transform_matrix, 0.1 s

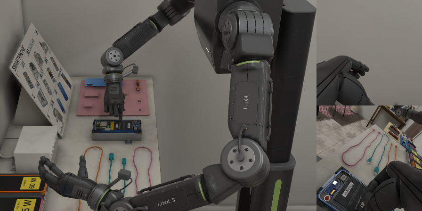R 339 -237 70, -10 1 -99, 11 99 0, 0, tips 23 41 71, 14 44 106, 5 37 66, -9 34 59, -19 32 54. L 511 270 249, 30 -94 17, -91 -34 -23, 81, tips 13 10 103, 18 -89 104, 3 -89 105, -11 -90 102, -24 -88 86. Base. Camera 450 1328 971, -13 -87 -48, -99 14 3
right matrix: -0.989 0.105 -0.103 0.339 0.105 0.994 0.011 -0.237 0.104 0.000 -0.995 0.070; gripper: 0.000; thumb: 0.023 0.041 0.071; index: 0.014 0.044 0.106; middle: 0.005 0.037 0.066; ring: -0.009 0.034 0.059; little: -0.019 0.032 0.054
left matrix: -0.270 -0.914 0.304 0.511 0.090 -0.339 -0.937 0.270 0.959 -0.226 0.173 0.249; gripper: 0.081; thumb: 0.013 0.010 0.103; index: 0.018 -0.089 0.104; middle: 0.003 -0.089 0.105; ring: -0.011 -0.090 0.102; little: -0.024 -0.088 0.086
base: 0.000 0.000 0.000

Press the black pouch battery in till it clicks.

right thumb: 0.020 0.038 0.069; index: 0.014 0.040 0.105; middle: 0.005 0.036 0.063; ring: -0.009 0.034 0.055; little: -0.019 0.032 0.050
left matrix: -0.270 -0.914 0.304 0.511 0.090 -0.339 -0.937 0.270 0.959 -0.225 0.173 0.249
